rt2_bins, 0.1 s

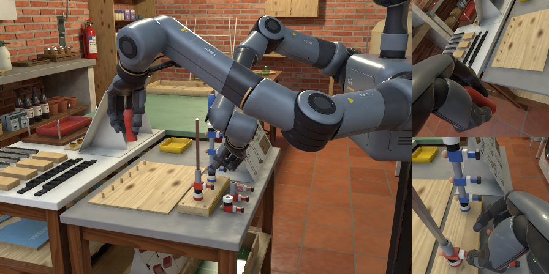R 509 -64 138, 55 -18 -81, -50 -85 -15, 17, tips 17 23 124, 26 69 125, 6 44 74, -13 40 66. L 701 207 341, 0 1 -100, -55 83 0, 15, tips 17 -33 123, 25 -63 124, 6 -65 124, -14 -59 121. Base. Camera 520 1105 586, 2 -96 -29, -100 -2 0

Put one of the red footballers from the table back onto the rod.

0 112 125 122 129 128 127 211 128 128 128 128 128 128 128 128 128 128 128 128 128 128 128 128 128 128 255 128 128 128 128 128 128 128 128 128 128 128 128 128 128 128
